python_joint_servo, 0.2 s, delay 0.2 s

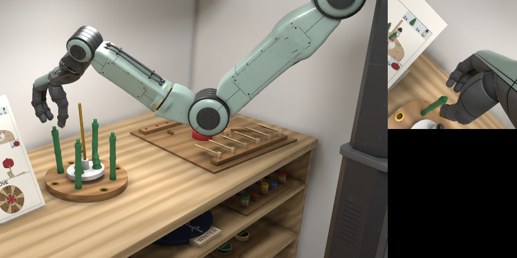R joints -41 34 87 -24 -89 22, 639 392 192, 5 -11 -99, 98 18 3, 38, tips 20 28 149, 31 84 150, 8 85 150, -13 49 80. Torso joints 718. Base. Camera -594 1102 726, 66 -66 -36, -69 -72 7
arm.servo_j([-0.719, 0.594, 1.517, -0.412, -1.554, 0.387])
arm.gripper.move(0.038)
arm.move_thumb(0.020, 0.028, 0.149)
arm.move_index(0.031, 0.084, 0.150)
arm.move_middle(0.008, 0.085, 0.150)
arm.move_ring(-0.013, 0.049, 0.080)
torso.move(0.718)
base.move(0.000, 0.000, 0.000)

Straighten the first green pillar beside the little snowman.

arm.servo_j([-0.714, 0.588, 1.513, -0.408, -1.543, 0.399])
arm.move_thumb(0.019, 0.028, 0.148)
arm.move_ring(-0.013, 0.049, 0.079)
